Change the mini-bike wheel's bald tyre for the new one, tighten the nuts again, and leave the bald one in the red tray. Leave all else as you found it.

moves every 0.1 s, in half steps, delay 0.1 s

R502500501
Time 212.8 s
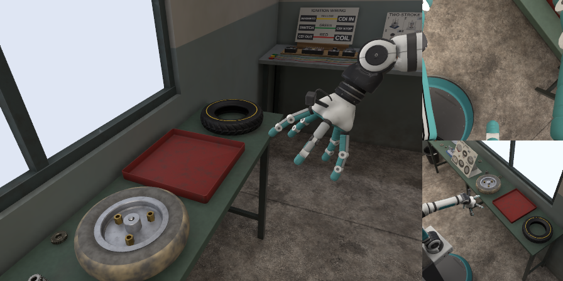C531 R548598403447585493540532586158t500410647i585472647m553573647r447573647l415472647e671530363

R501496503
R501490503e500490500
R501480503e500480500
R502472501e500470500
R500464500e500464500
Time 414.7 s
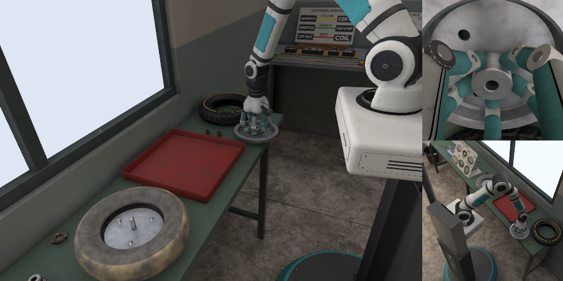C531 R533644513500600500417501556030t500476646i522494646m514518646r487519646l476493646e563492474

hold
hold
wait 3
R499498497
hold
R501498498
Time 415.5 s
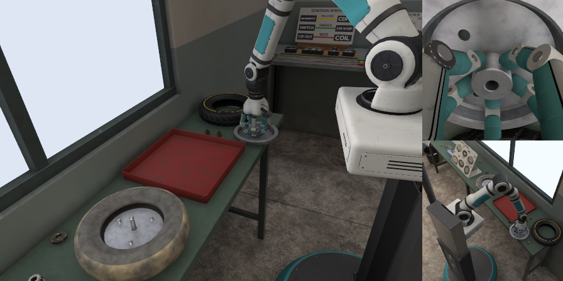C531 R533645513500600500417500555030t500476646i522494646m514518646r487519646l476493646e562493474

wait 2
R501500498t500516492i479504489m484484488r515482487l523509487
Rt500499500i499500500m500499500r500499500l501500500
Ri501500500m500501500r500501500l499500500
R501498498
R503496499t500500499i500500499m500500499r500500499
R503490499i500500499m500500499r500500499l500500499
R503476499t500496499i504498499m502504499r498503499l496499499
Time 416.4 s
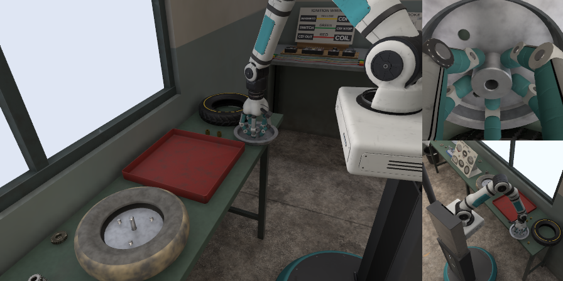C531 R533645513500600500417500555035t500474646i524493646m515520646r485521647l473492646e562493474

R501460498t500490500i510496500m505509500r494509500l491497500
R501442496502502501500t500487501i513495501m508512501r491512500l488496501
R500428494504506501500t500487501i513495501m508511501r492512500l488495501
R494412487505508504500t500489501i511496501m507510501r493510501l489496501
R487404478508510507500t500489500i511496500m507509500r493509500l489496500
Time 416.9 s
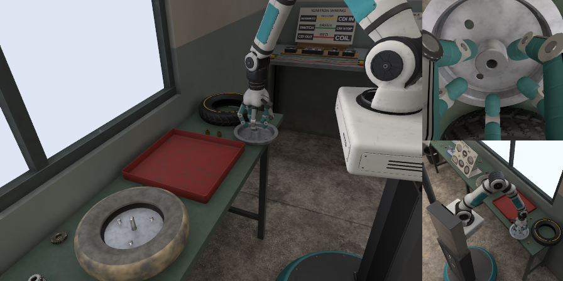C531 R533633513500600501418499557061t500461646i536489646m522531646r478531646l463488646e566485468

R478406463511510511500t500489500i511496500m507509500r493509500l489496500
R468414449512510513500t500488500i512496500m507510500r493509500l488496500
R459430433512510518500t500489500i511496500m507510500r493510500l488496500
R453448422510510519500t500489500i511496500m507510500r493510500l489496500
R447468415507510520500t500493500r495507500l493498500
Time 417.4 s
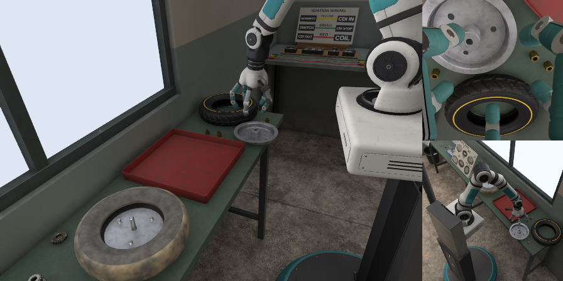C531 R526612504491599511424486563091t500445647i550484647m531543647r469543647l448483647e577470447

R441482413504510519500l497499500
R440492412498508516500
R440498410495508513500
R440500410492508510500
R440500410488508508500
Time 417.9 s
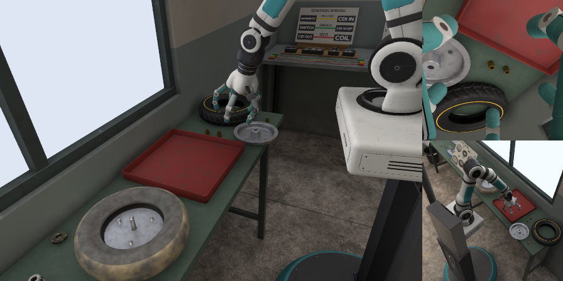C531 R509606479476596516434472569110t500437647i559481647m537551647r463551647l440481647e579467435

R440500412486510508500
R440500412489508506500
R440500412489508506500
R440500412487508506500
R438500412488508504500
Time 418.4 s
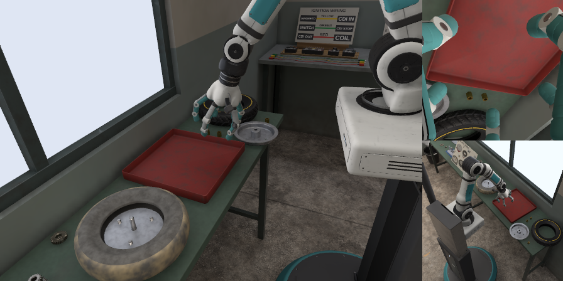C531 R493606455471595510442474577110t500437647i559480647m537551647r463551647l440481647e573468429

R438500412488508504500
R440500410488508504500
R442498411489510502500
R440498412490510498500
R440500412490508494500
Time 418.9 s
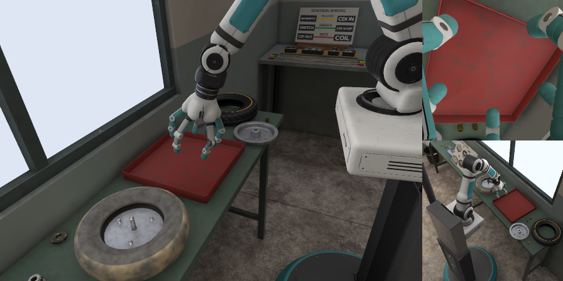C531 R476606431469595503449481584110t500437647i559480647m537551647r463551647l440481647e564471424

R440500412490508487500
R439498414492510482500
R437496413493510478500
R438498412496510477500
R439498414498510478500
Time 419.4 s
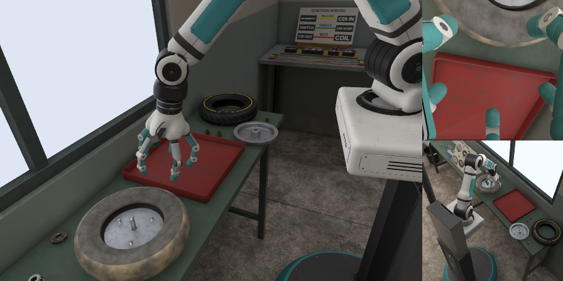C531 R459606407483599499456493589110t500437647i559480647m537551647r463551647l440481647e549480415

R444498418501510481500
R451498427501508485500
R458498437500506489500
R467498451500506496500
R475498465
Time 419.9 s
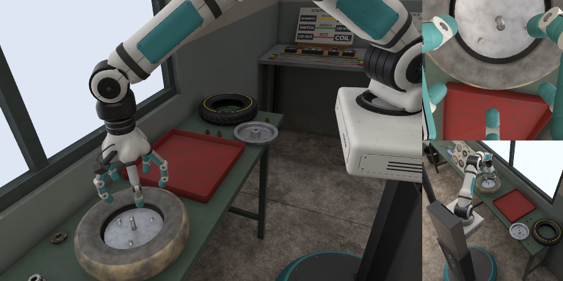C531 R444606386500600500463500593110t500437647i559480647m537551647r463551647l440481647e534496406

R488496480500502500500
hold
hold
hold
hold
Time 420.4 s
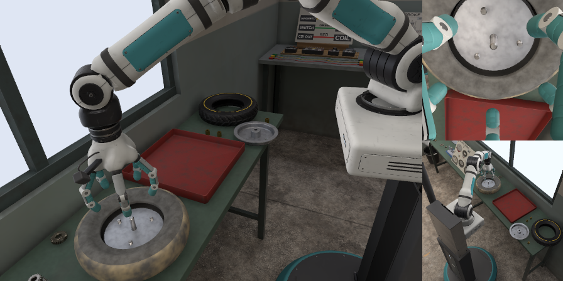C531 R441606380501600501465500594110t500437647i559480647m537551647r463551647l440481647e531501403

hold
R503498503
hold
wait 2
R501524503t500499500i501500500m501501500r499501500l499500500
R501550503
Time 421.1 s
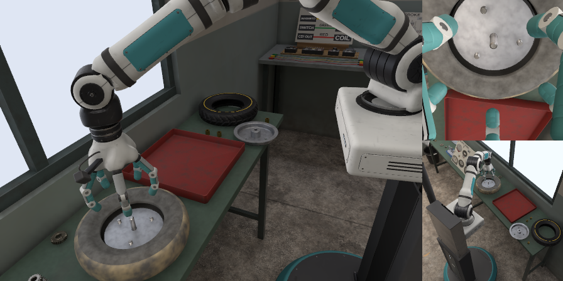C531 R441606381501600500465500594110t500437647i559480647m537551647r463551647l440481647e531501403

R503562503
R504558501i501500500
R504558501
R502554501
R501544503
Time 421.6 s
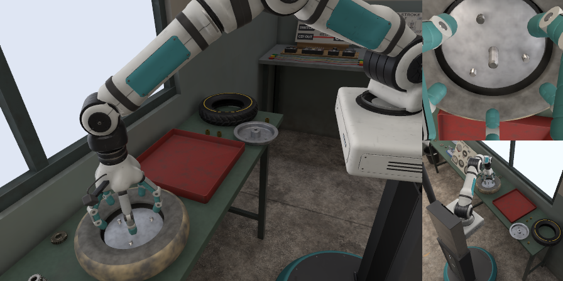C531 R441621381501600500465500594112t500436647i560481647m538552647r462552647l440481647e527508402

R503532503
R504516501
hold
hold
hold
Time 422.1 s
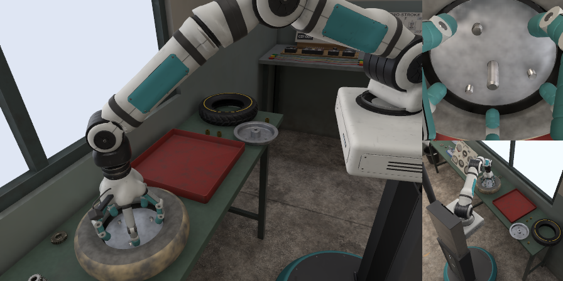C531 R441629381501600500465500594112t500436647i560481647m538552647r462552647l440481647e525512402

hold
R502502501t500498500i502499500m501501500r499502500l498499500
R502508501t500495500i505498500m503504500r497504500l495498500
R504508501t500492500i508497500m505507500r495507500l491497500
R503504503t500490500i510497500m506509500r494509500l490497500
R503502503t500487500i514496500m507510500r493509500l489496500
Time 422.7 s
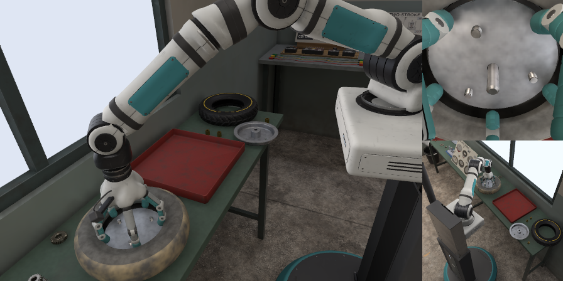C531 R441630381500600500465500594121t500432647i563479647m540555647r460555647l435479647e524512402

R502504501t500482499i520494498m510514499r490514499l484495499
Rt500478498i524493497m512518498r488517498l480494498
R504508501t500475496i527493495m514520496r487520496l478494496
Rt500475494i529492493m516523494r485522494l475493494
R504512500t500474492i532492490m517525491r484525492l473493492
